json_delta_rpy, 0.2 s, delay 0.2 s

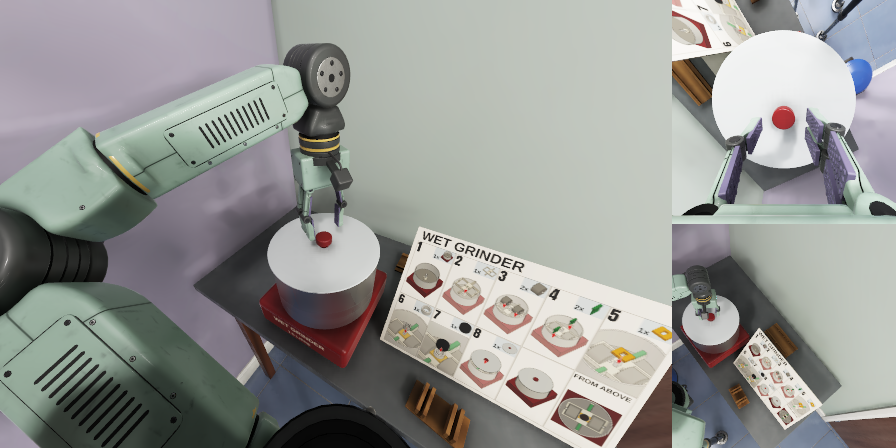R 596 27 305, 0 -1 -100, -47 88 0, 55. Base. Camera 242 0 581, 78 0 -62, 1 -100 0

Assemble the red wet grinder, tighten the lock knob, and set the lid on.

{"arm": {"position": {"x": -39.8, "y": -3.1, "z": 0.7}, "grip": 0.67}}
